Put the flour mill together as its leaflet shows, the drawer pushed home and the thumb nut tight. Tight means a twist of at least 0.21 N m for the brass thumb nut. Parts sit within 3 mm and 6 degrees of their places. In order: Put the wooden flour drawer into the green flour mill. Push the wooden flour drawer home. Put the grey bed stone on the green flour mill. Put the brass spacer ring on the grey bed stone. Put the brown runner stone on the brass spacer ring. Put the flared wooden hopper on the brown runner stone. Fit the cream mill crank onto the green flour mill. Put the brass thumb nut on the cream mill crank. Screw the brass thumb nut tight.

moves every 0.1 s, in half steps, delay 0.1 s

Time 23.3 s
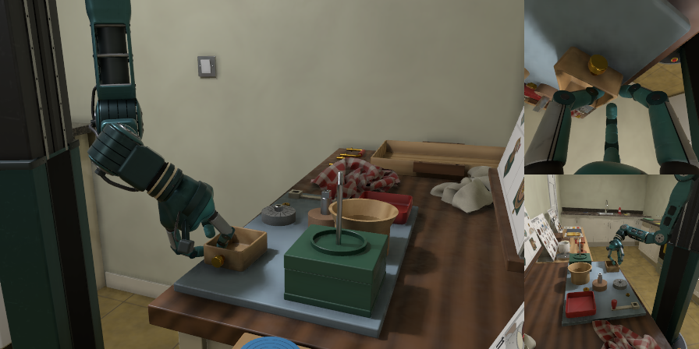C515 R475582438526582551410500544025t500479653i518510652m482510652e427533479

hold
Rt500503500i498499500m502499500
Rt500505500i496497500m504497500
Rt500505500
Rt500505500i495497500m505497500
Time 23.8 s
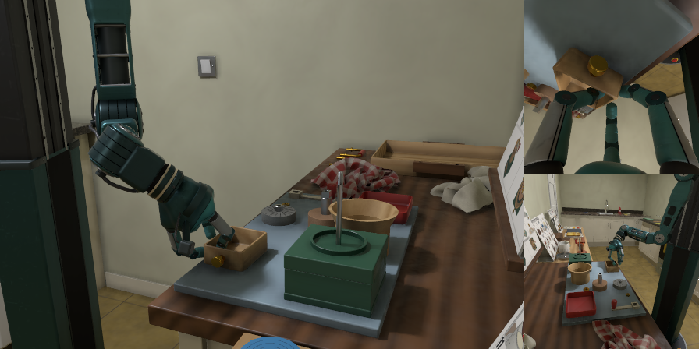C515 R475582438526582551410500544022t500481653i517510653m483510653e427534480

Rt500505500i495497500m505497500
Rt500505500i495497500m505497500
Rt500505500i495497500m505497500
Rt500500499i495497500m501500500
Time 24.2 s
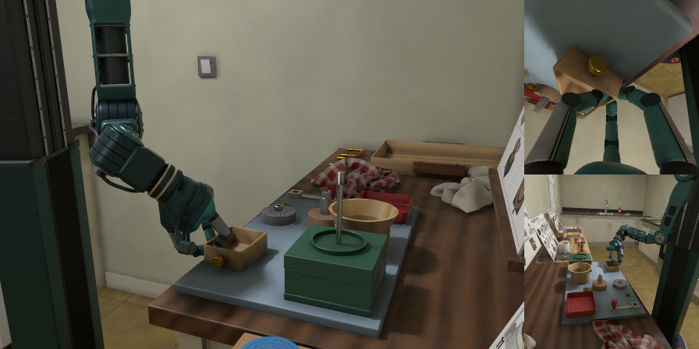C515 R475582438526582551410500544010t500487653i512507653m489507653e427534480

Rt500500499i494497499m500500499
Rt500503498i497498498m503498498
Rt500515494i485492490m516491491
Rt500525487i474485479m527484481
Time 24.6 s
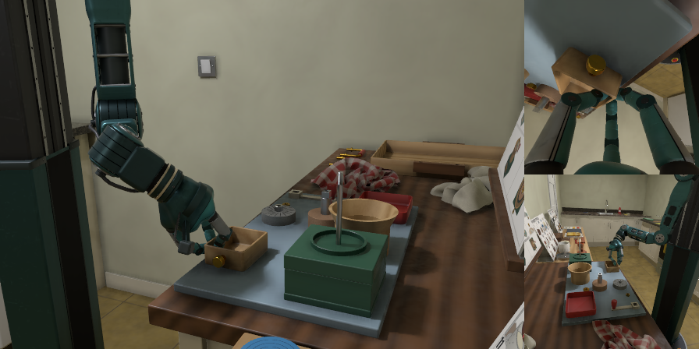C515 R475582438526582551410500544007t500486653i508505654m490506652e427534480

Rt500531480i467481470m532482472
Ri469482472m530483474
Ri470483473m529483474
Rt500530480
hold
R500498500
R500488500
R500476500499500501500
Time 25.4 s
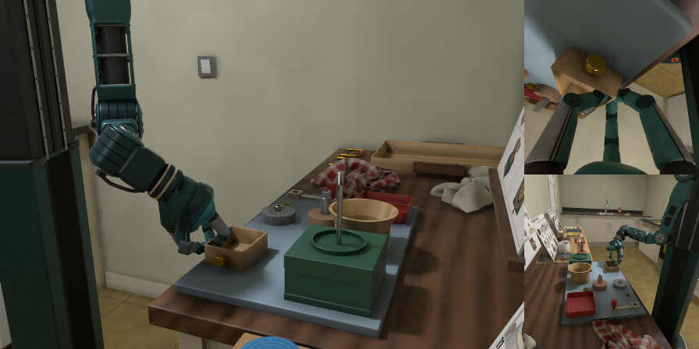C515 R475582438526582551410500544000t500488653i505503651m494503651e427534480

R501466501492498499500i470483472m530483473
R500464503482492495500
R500470503468484491500
R500476503457478488500
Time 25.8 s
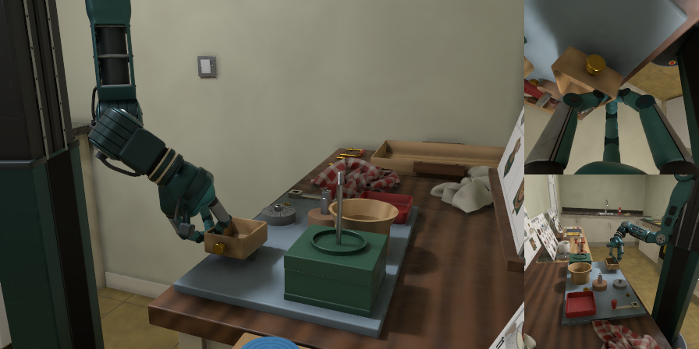C515 R475576438525585546409504542000t500488653i505503651m494503651e426534482

R501480504451474487500
R500480506450470488500
R500482506450468488500
R501484504450468488500
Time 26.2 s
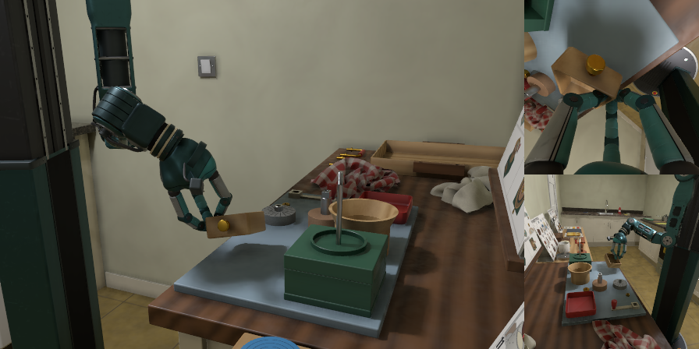C515 R475572438527594520405523520000t500488653i505503651m494503651e423535491

R501484504451466490500
R500484503451464493500
R500486503452464494500
R501486504452464494500
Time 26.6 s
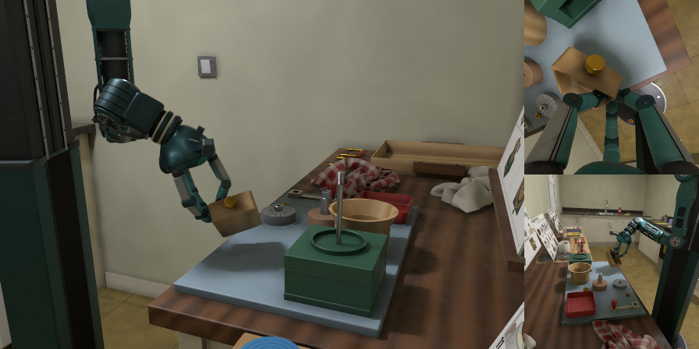C515 R475568438533594492406531485000t500488653i505503651m494503651e420534501

R503486503452462497500
R501486501453462499500
R501486501453460501500
R501486501453460501500
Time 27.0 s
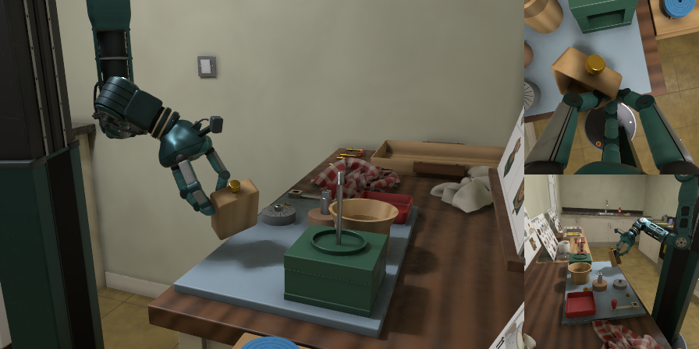C515 R476565438540586470416522451000t500488653i505503651m494503651e418533508

R501486501456460504500
R501486501456460507500
R506486500455460510500
R506486500457458514500
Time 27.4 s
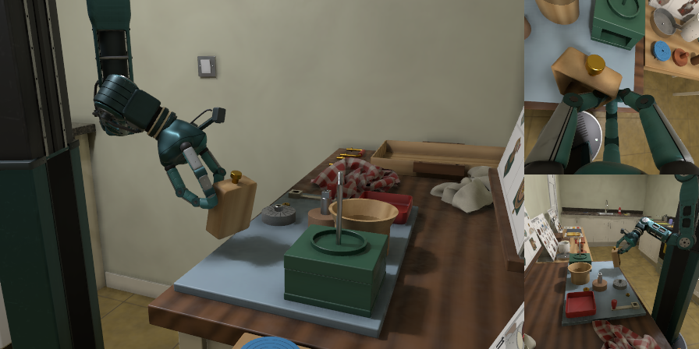C515 R476562438549575455434498424000t500488653i505503651m494503651e417532512

R506486500459458517500
R507486499460458522500
R513488499462460523500
R513490499463460528500
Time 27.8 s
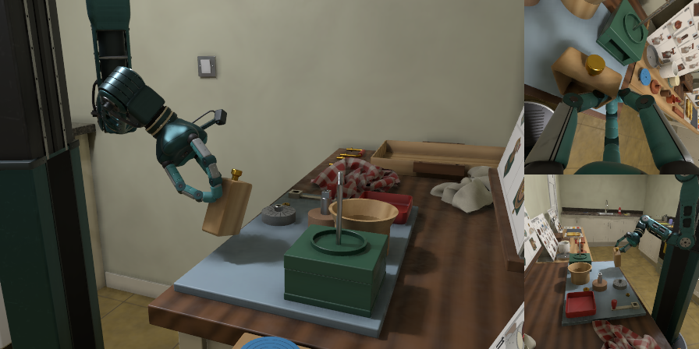C515 R478559438556566450462466414000t500488653i505503651m494503651e416533511

R514494501466460531500
R516498500466460531500
R517502498466462531500
R514504498467462532500
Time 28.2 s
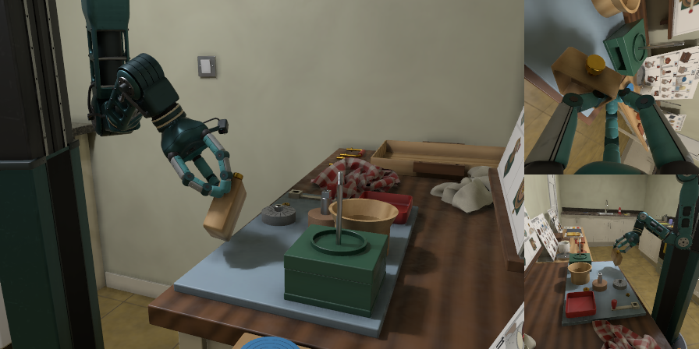C515 R481557438557564449498439421000t500488653i505503651m494503651e415533505

R514506498467460532500
R513508499467460532500
R514510501467462535500
R513510499468464536500
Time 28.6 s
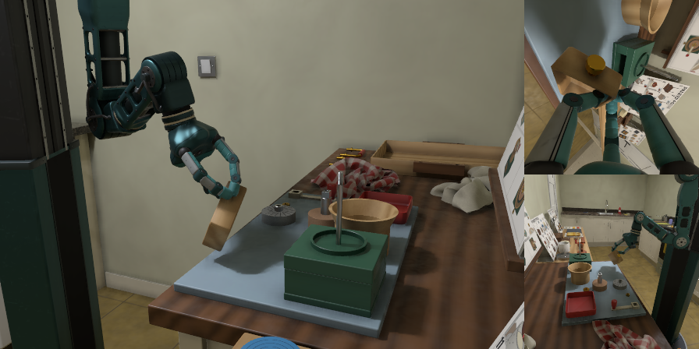C515 R484559437557565449534425443000t500488653i505503651m494503651e416534501

R513510499468462536500
R513510499471462537500
R511510501472464538500
R510512499471464539500
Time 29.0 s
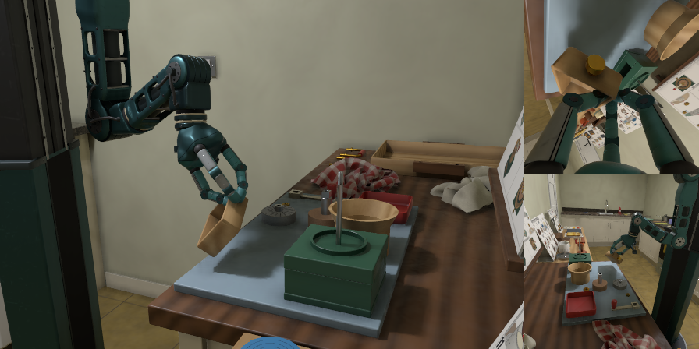C515 R487561437554568450566429475000t500488653i505503651m494503651e417534497

R511512498471462539500
R511512498474460540500
R511512498476460540500
R513512499478460538500
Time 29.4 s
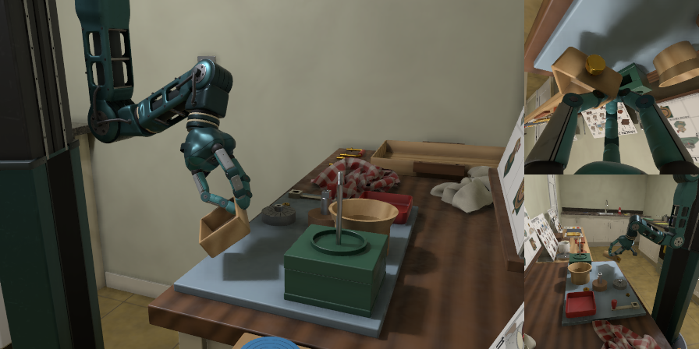C515 R489564437548572450586449510000t500488653i505503651m494503651e420535494

R513514499479458537500
R511516498482456537500
R511516498487452536500
R513516497490450533500
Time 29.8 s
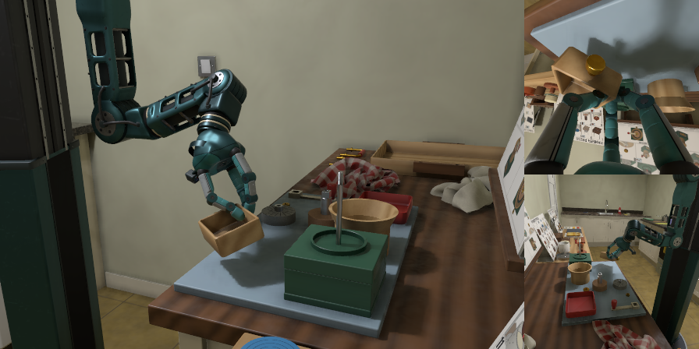C515 R491567437542577453588478543000t500488653i505503651m494503651e422535493

R513518497495450531500
R512520495501450528500
R512518495506452524500
R513518494509458519500
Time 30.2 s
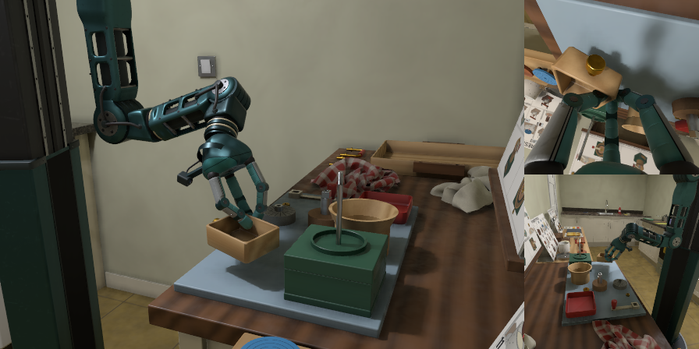C515 R494571436539585465568498573000t500488653i505503651m494503651e423535493

R517518493509472513500
R519516491505486506500
R513508494
hold
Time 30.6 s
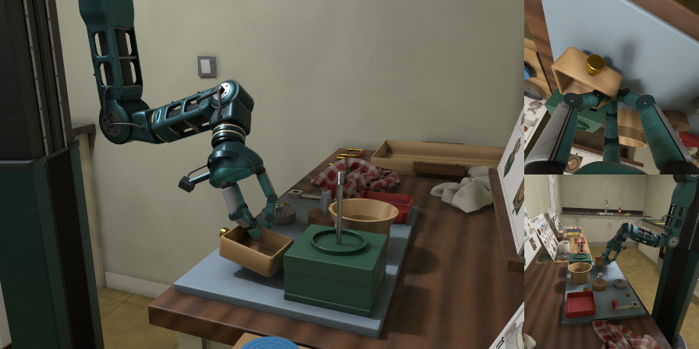C515 R497575435536591478551500586000t500488653i505503651m494503651e427535491

hold
R499500501
R500500500
R509504498499500501500
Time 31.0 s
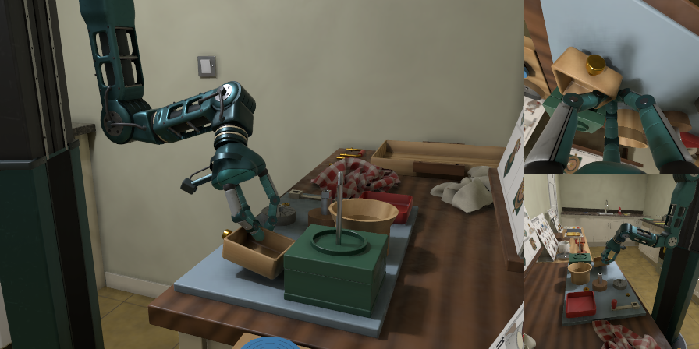C515 R498575435536591479551500586000t500488653i505503651m494503651e428534491

R519506494496502501500
R520506496
R516502497
R510500499500498500500
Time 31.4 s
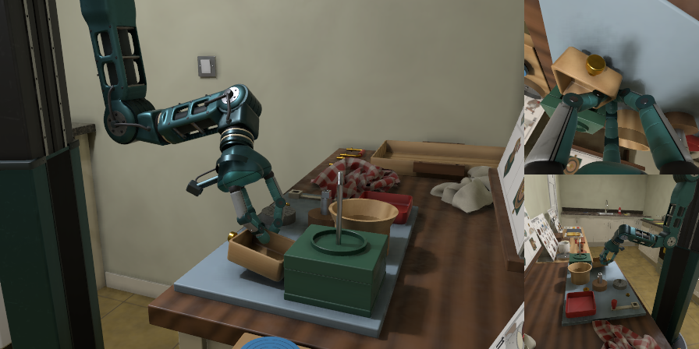C515 R501576434536590477551502586000t500488653i505503651m494503651e430534490

R504500504500496500500
R499500501500490500500
R495498494500486500500
R495496491500486500500
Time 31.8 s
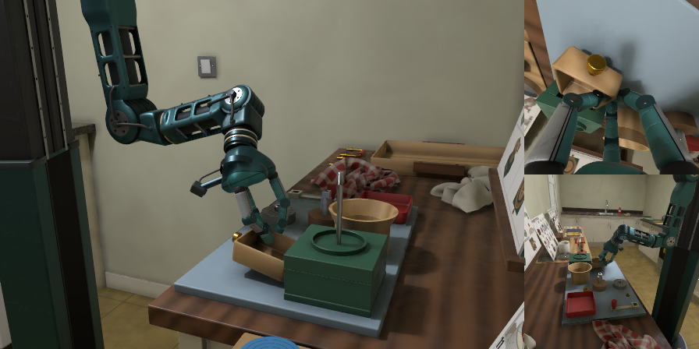C515 R502577434536591478548502588000t500488653i505503651m495503651e430534489

R498494494499490499500
R499494499497496497500
R500496500498500494500
R499504501495500488500
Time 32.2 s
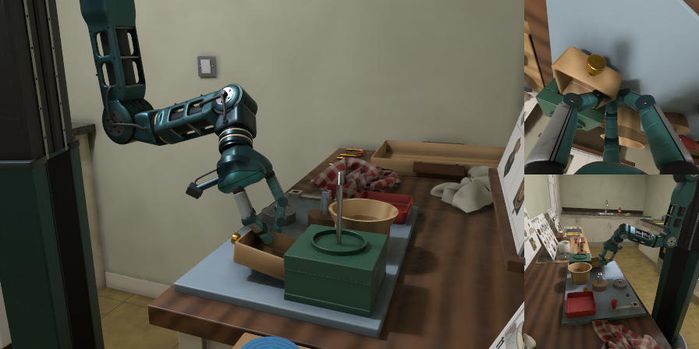C515 R502576433539590480542502591000t500488653i505503651m495503651e429534490

R497510500493500483500
R497512500491500481500
R499510499492500485500
R504508496
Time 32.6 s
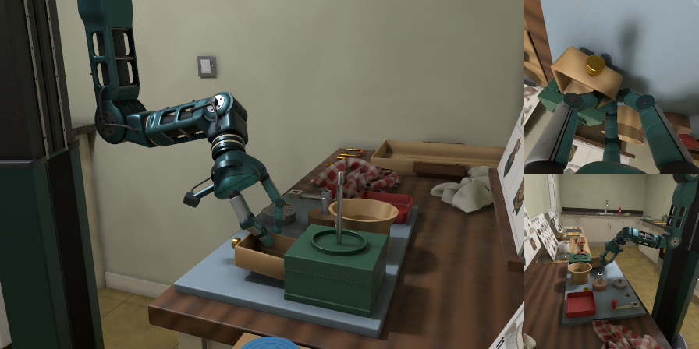C515 R502577433548585476542502591000t500488653i505503651m495503651e423535493

R510504494
R510502494
hold
hold
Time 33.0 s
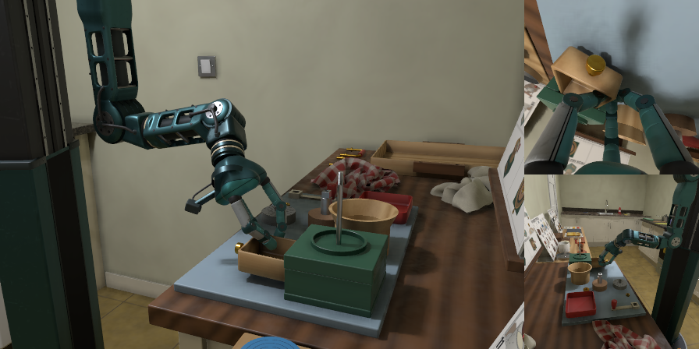C515 R503578431550583475542502591000t500488653i505503651m495503651e423535493

hold
hold
hold
R507500496
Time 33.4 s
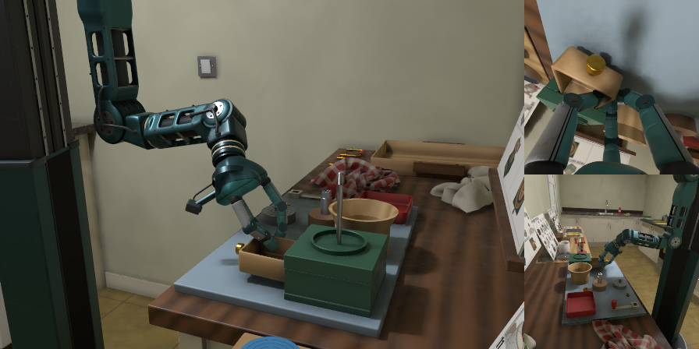C515 R503578431550583475542502591000t500488653i505503651m495503651e423535493

R516500491
R522500489
R525500489t500523486i476486480m523486481
R523498490501500501500t500508496i491495494m509495494
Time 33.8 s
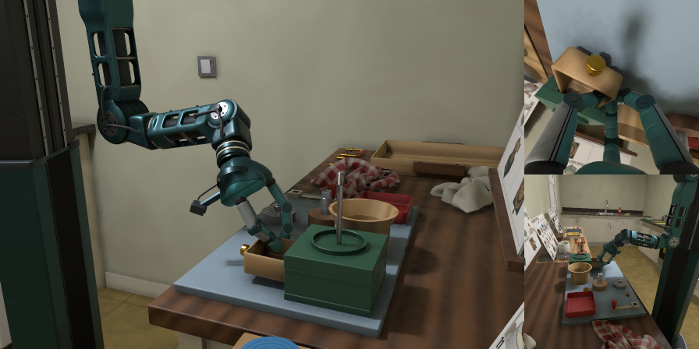C515 R506578430550583475542502591000t500488653i505503651m495503651e426535491

R520498490t500499500i501500500m499500500
R512498495501500501500t500499500
R504498499t500499500i501501500m499501500
Rt500499499i501501499m498501499
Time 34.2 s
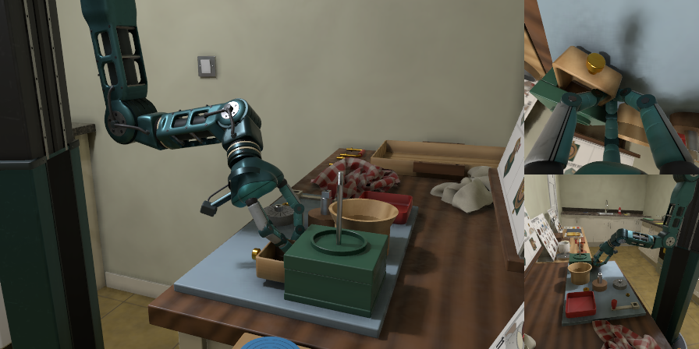C515 R510578428550583476542501591004t500485654i507504652m493504651e430534489

Rt500496499i506503500m495503500
Rt500494499i509505500m492504501
hold
Rt500499500i505503501m495503501
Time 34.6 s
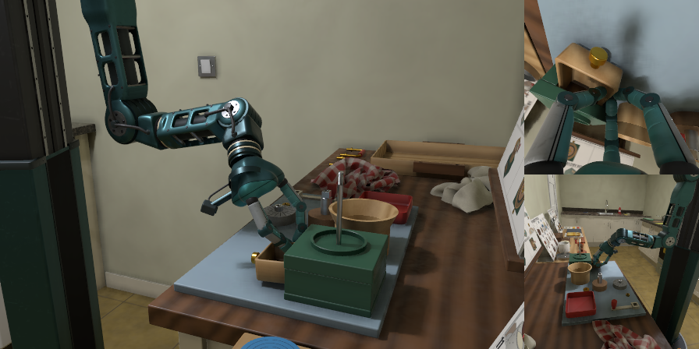C515 R510578428550583476542501591014t500481653i512507652m489507651e431534489

R494492502
R487478506m500500501
R467470508496498501500t500503500i499499500
R446468508489494502500t500507497i491495496m508495496
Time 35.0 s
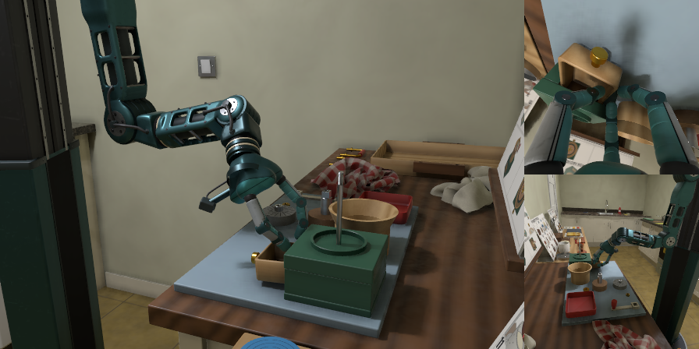C515 R509576429549583476542501591022t500480653i517510652m484509652e429534490

R432484502481488503500t500503500i498499500m502499500
R430506493474484504500t500505498i494497497m507496497
R431526486470484505500t500510495i489493493m513493493
R433538482470486505500t500501500i499499500m501499500
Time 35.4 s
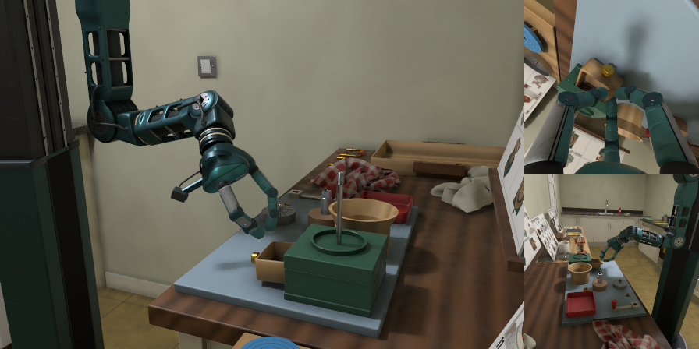C515 R496573429550581469535514593012t500485652i512507651m488507651e417534497

R456542483477488504500t500503499i495497498m504497498
R484538488487492503500t500494503i507504504m493504503
R502526490494496502500t500496502i505503503m494503503
hold
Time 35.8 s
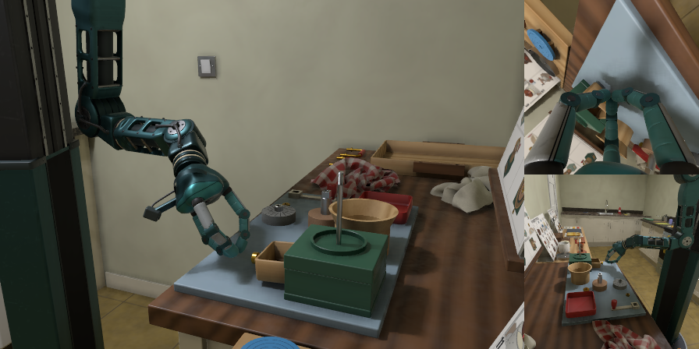C515 R486581425550577461526530592003t500489650i508505649m493504650e409533503

R500502497
hold
hold
hold
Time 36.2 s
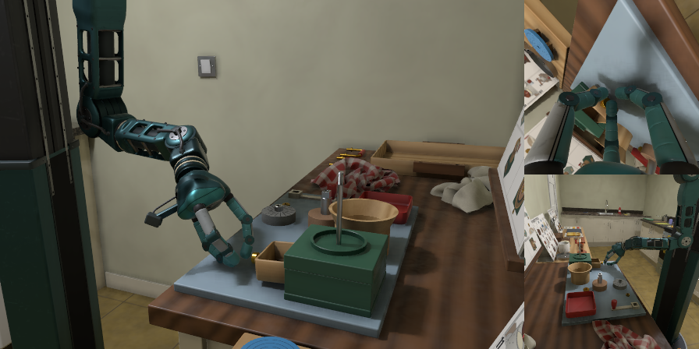C515 R487582424550577460525531592013t500485652i513508652m487507652e410533503

R512500495
R525500489
R535498482
R541498480
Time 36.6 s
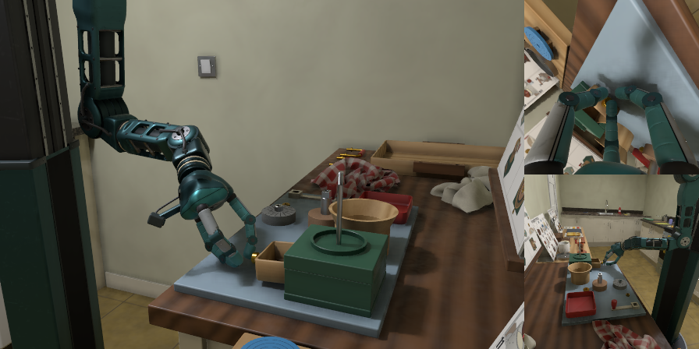C515 R489582423550577460525531592013t500485652i513508652m487507652e412534501

R547498480
R547496480
R538496482
R531498486
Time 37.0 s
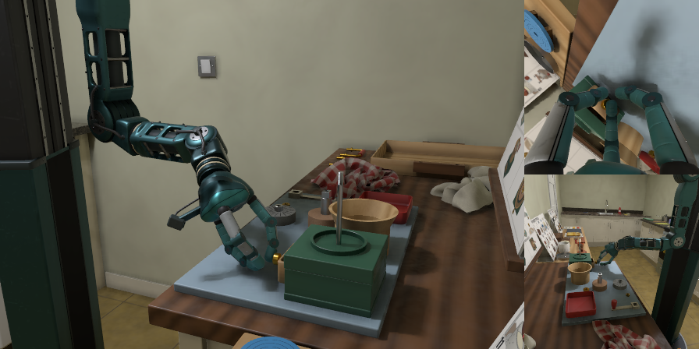C515 R498582419550577460525531592013t500485652i513508652m487507652e420535495

R523500490
R517498493
hold
hold
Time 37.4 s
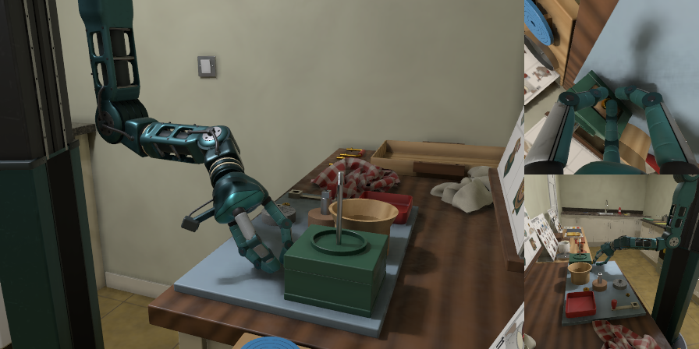C515 R503582417550577460525531592012t500485652i513508652m488507652e424535492

Rm497502501
R503500497
R500498500t500497500i503502500m493504501
R487490506t500493500i506504500m488507502
R476480518501498501500m487507502
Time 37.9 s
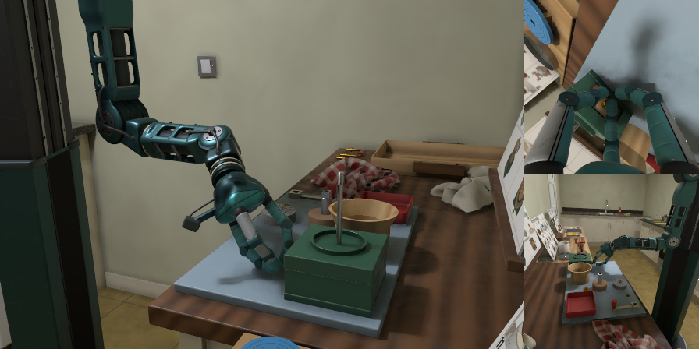C515 R504581417550577460525531592013t500484652i514508652m489507651e424535492

R479474551508490509500m492505501
R489468584510480515500m499500500
R501470603505472514500m503498499
R508474608498468510500
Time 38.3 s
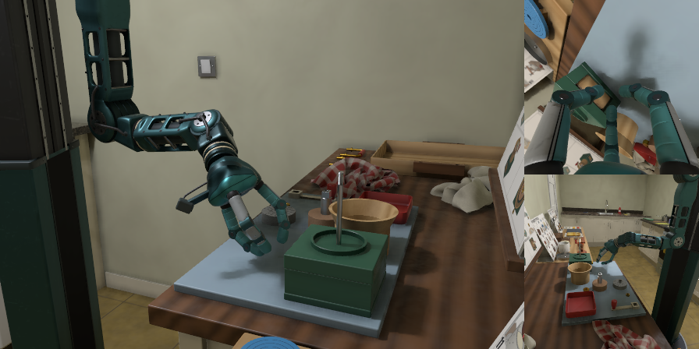C515 R500576427548581467517528594030t500478652i519511652m477513653e418534496

R512478607490466506500m502499500
R515480604485466508500
R517482600487468512500
R516484593490470519500
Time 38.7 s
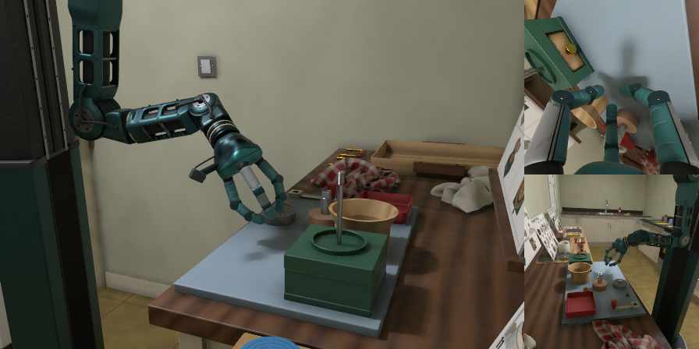C515 R502571450550583473493535593028t500478652i519511652m480511652e408533496

R515488583497474527500
R516490572504478531500
R516492560509482535500
R515494553512484535500
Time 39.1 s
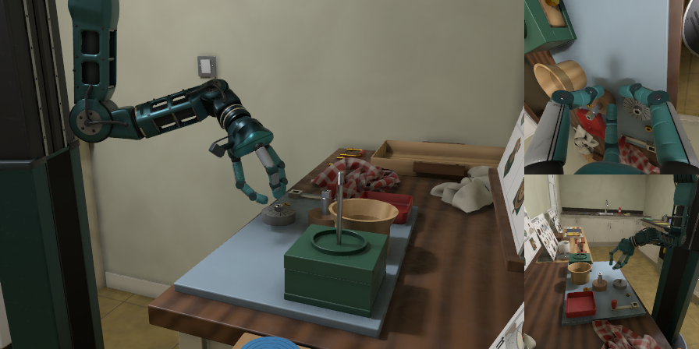C515 R504568467539589478470535589028t500478652i519511652m480511653e412534492

R513496548515486535500
R510498542516490534500
R510502539518492532500
R511508533518492532500
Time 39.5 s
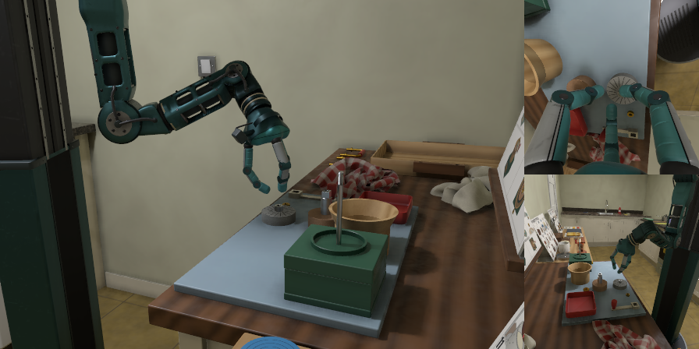C515 R506567478517598490454517587028t500478652i519511652m480511653e426535493

R509518522513494523500
R504526510508498512500
R500520503
hold
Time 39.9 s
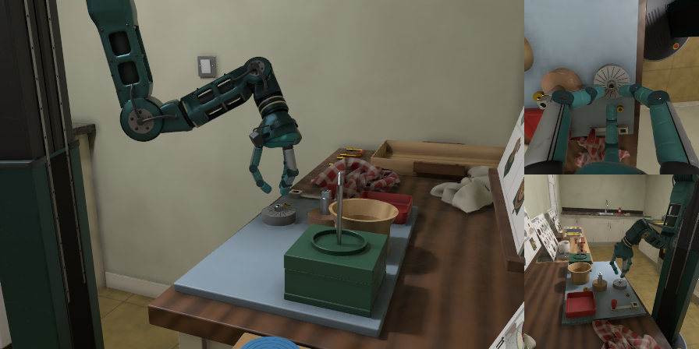C515 R507571483500600500449500586028t500478652i519511652m480511653e436534494

hold
R500512500500500500500
R501524499
R501532499
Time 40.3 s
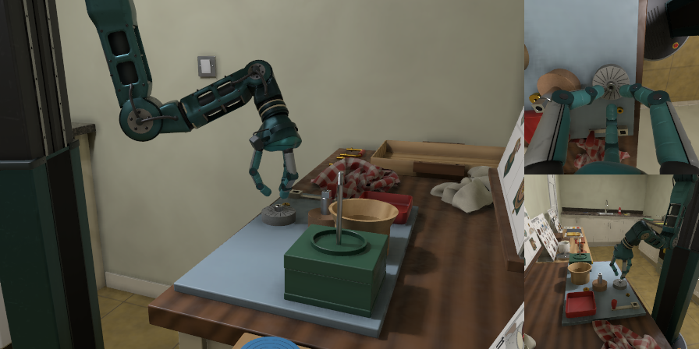C515 R507573484500600500449500586028t500478652i519511652m480511653e435534494

R499532499
R497528500
R500518500
R500510500
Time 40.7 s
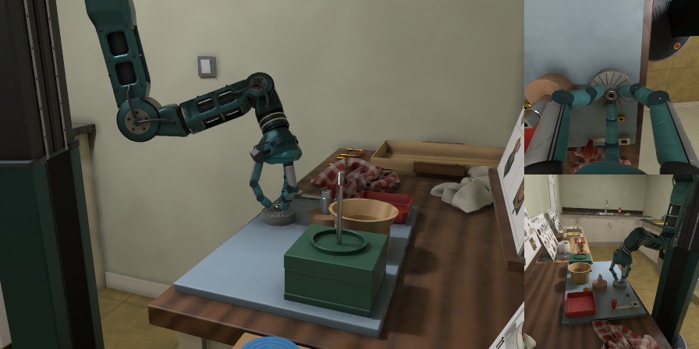C515 R507579483500600500449500586028t500478652i519511652m480511653e434534494

hold
hold
Rt500502500i498499500m503499500
Rt500504500i496498500m504497500
Rt500504500
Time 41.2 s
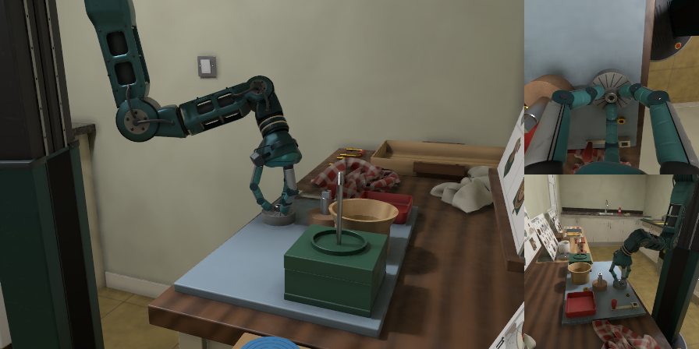C515 R507580483500600500449500586026t500479652i518511652m481511653e434534494

Rt500504500i496498500m505497500
Rt500504500i496498500m505497500
Rt500504500i496498500
Rt500499500i496498500
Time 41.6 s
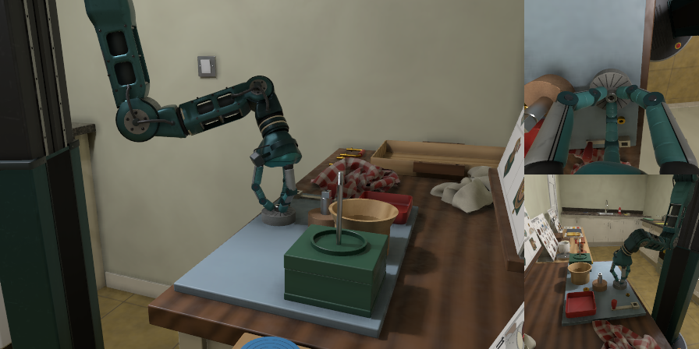C515 R507580483500600500449500586016t500483653i514508652m486508653e434534494

Rt500499500i498499500m500500499
Rt500511495i488493493m514492492
Rt500522489i475486482m526485482
Rt500529483i468481473m535480472
Rt500527483
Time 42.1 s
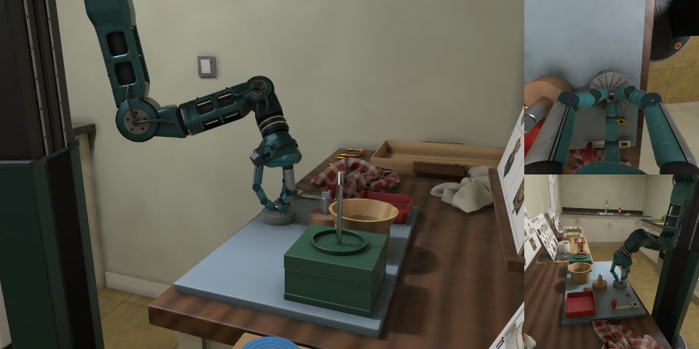C515 R507581483500600500449500586012t500485652i511507652m487507652e434534494

Ri468482473m533481473
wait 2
R500486500
R500472497
R505450485500502500500
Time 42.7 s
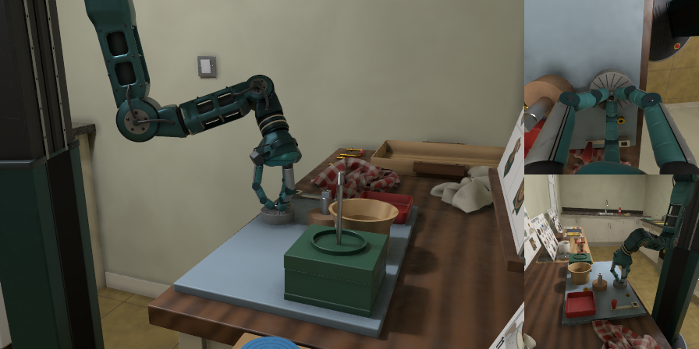C515 R507579483500600500449500586011t500486652i512507652m488507652e434534494

R509434468500506500500
R515426444500510500500
R520426423500514500500
R523430415500516500500
